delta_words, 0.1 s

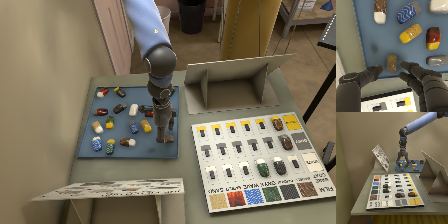R -60 826 540, 0 100 0, 19 0 98, 40, tips 0 -32 176, 15 30 178, -15 30 178. Base. Camera 886, -5 79 61, 100 6 0

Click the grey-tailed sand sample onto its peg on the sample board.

R right 1 down 5 near 1 tipaway 0 open 1t500500500i500500500m500500500 B500500500
